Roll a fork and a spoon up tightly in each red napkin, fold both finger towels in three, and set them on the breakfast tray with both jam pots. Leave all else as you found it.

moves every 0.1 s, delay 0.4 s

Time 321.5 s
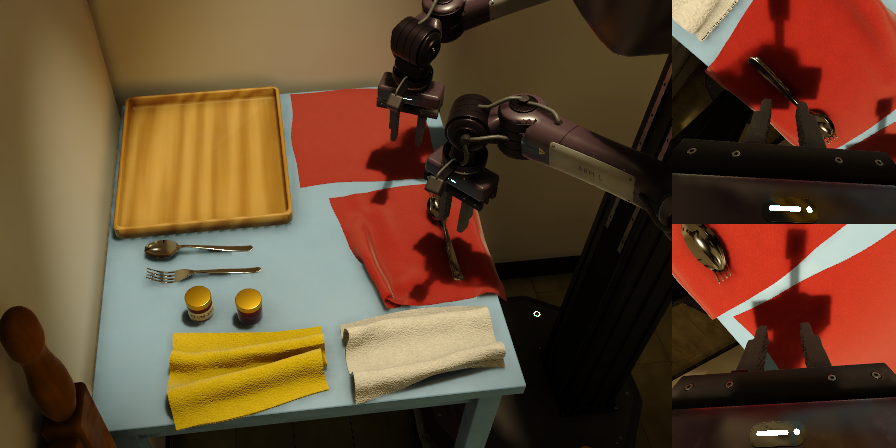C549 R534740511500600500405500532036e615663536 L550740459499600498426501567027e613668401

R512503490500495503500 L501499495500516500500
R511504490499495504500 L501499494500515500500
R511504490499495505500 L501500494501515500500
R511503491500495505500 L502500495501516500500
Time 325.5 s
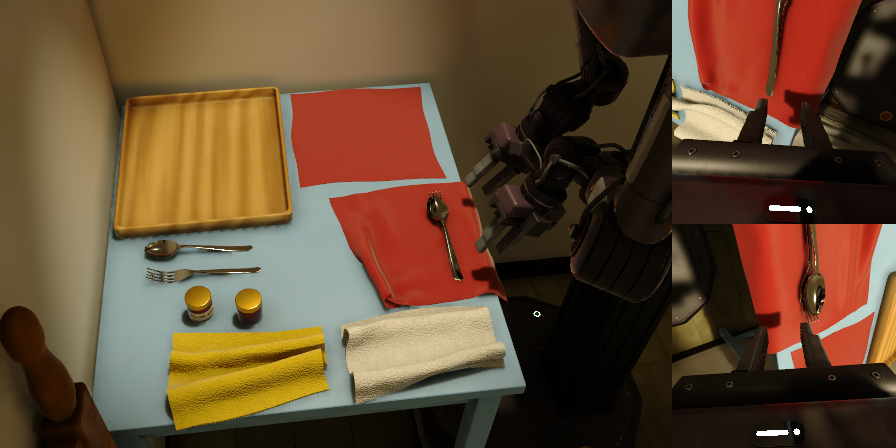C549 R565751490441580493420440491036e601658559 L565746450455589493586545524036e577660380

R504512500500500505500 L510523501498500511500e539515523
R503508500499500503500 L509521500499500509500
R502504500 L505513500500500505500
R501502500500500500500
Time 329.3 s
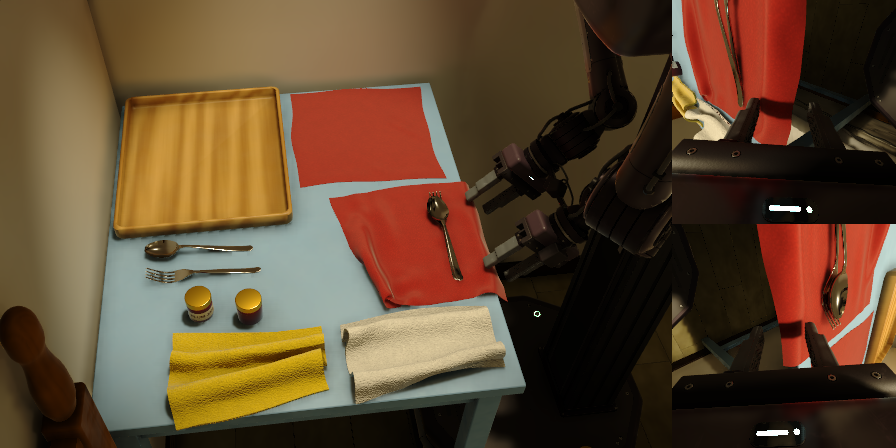C549 R567762490430571491430430492046e604662548 L571763451430571492570571508054e590668403

R494498499 L496496499e501500495
R497495500 L499493499e501500495
R499492500 L500490500e501500496
R501492500 L501489500e502499496
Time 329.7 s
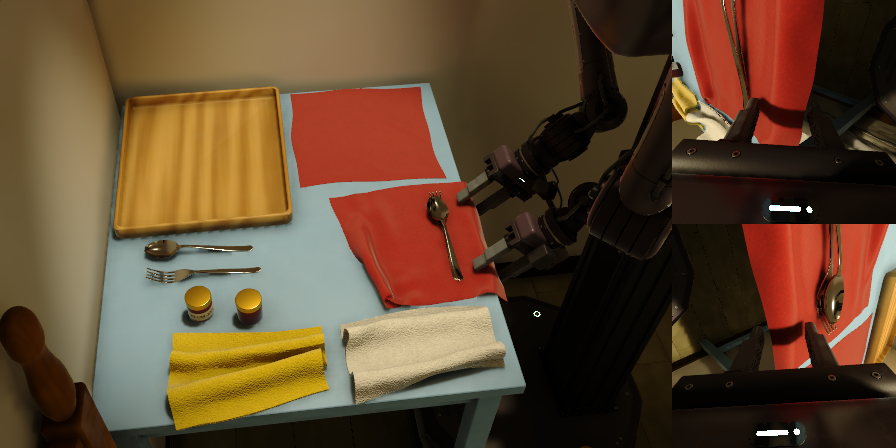C549 R562762490430571492429430492046e603662548 L565763450430571492570571508054e590668400

R501492499 L501490500e503500496
R502493500 L501492500e504500497
R502495500 L502495500e504500498
R501497500 L501497500e503500499
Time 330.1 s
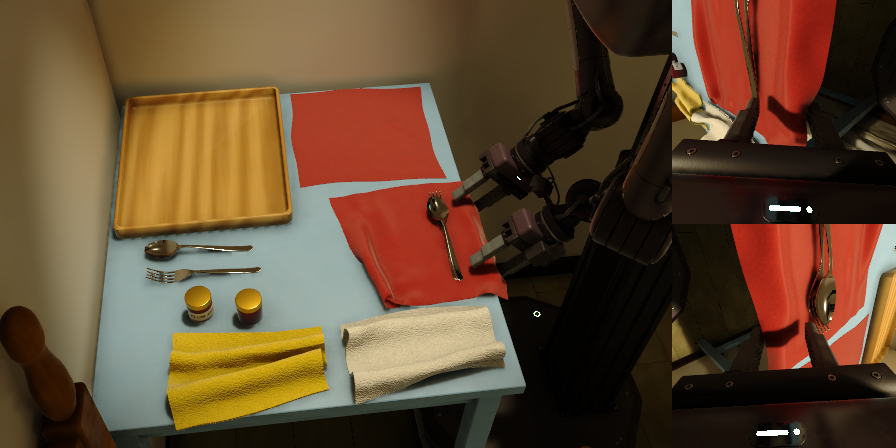C549 R560761489430571491429430492046e602662550 L564761450430571492570571508054e591668398

hold
hold
hold
hold
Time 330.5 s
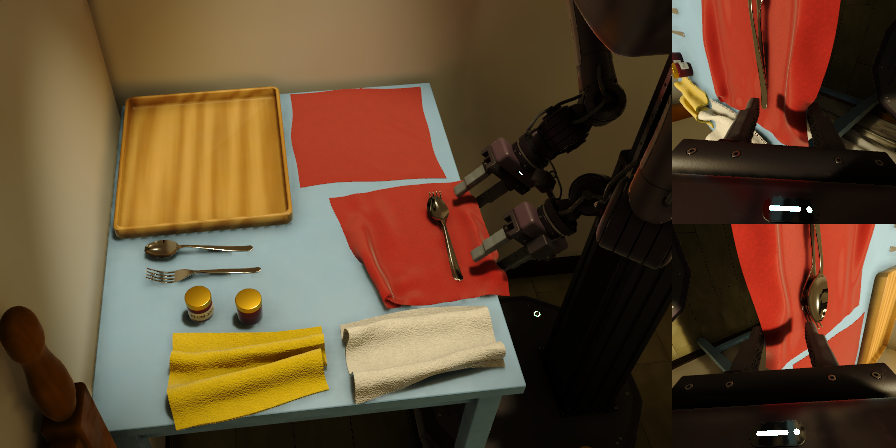C549 R561758490430571491429430492046e602661552 L565757450430571492570571508054e592668397

hold
R501500499500500501494 L501500500500500500494
hold
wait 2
R500500500500500500494
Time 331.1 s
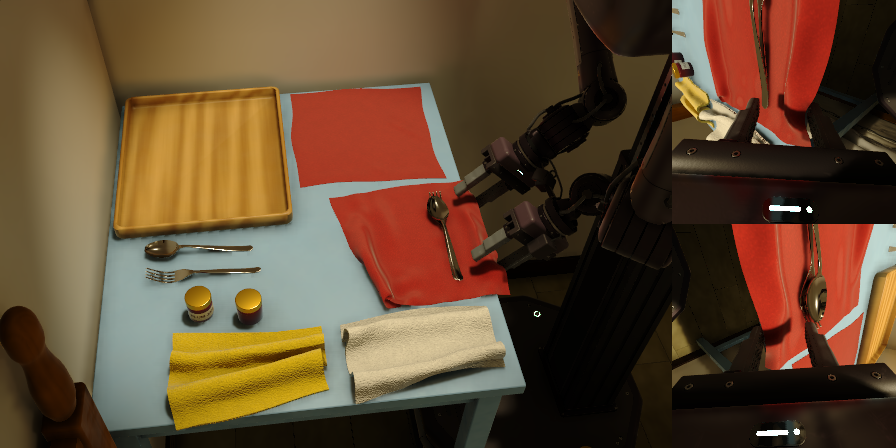C549 R561757490430571491429430492046e602661552 L565756450430571492570571508054e592668396

L500499499500500500494
R500499501501500500494
L500500500500500500494
R501500500500500500494
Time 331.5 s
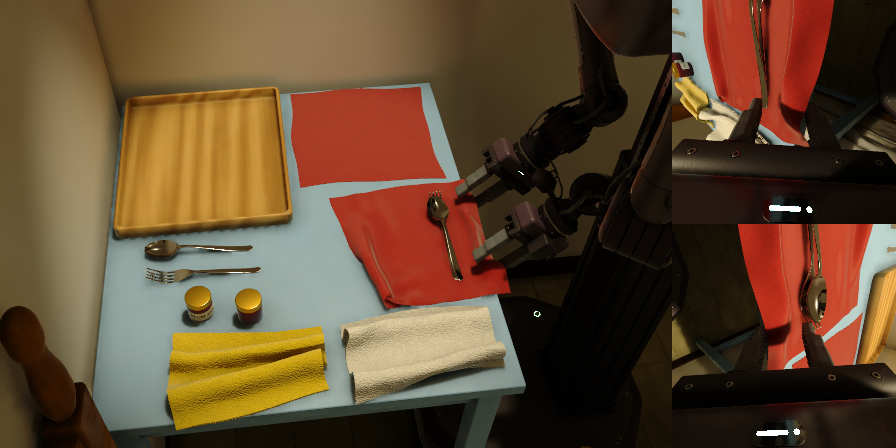C549 R561757489430570491430429492034e602661551 L565756450430571492570571508048e592668397

R501500499 L501500500500500500494
R500500499500500500494
L501499499500500500494
R500499500500500500494
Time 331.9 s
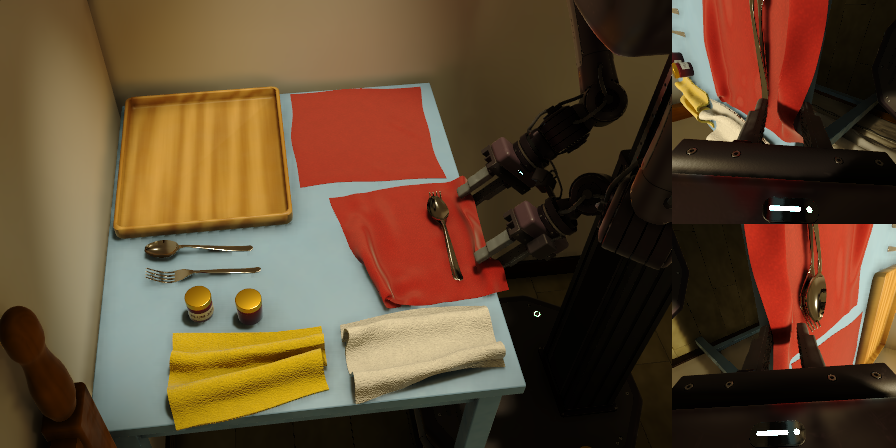C549 R561757490430571492430429492022e602661551 L565756450430571492570571508036e592668396

L500500500500500500494
R501500500500500500497
L500500500500500500494
R501500499500500500497
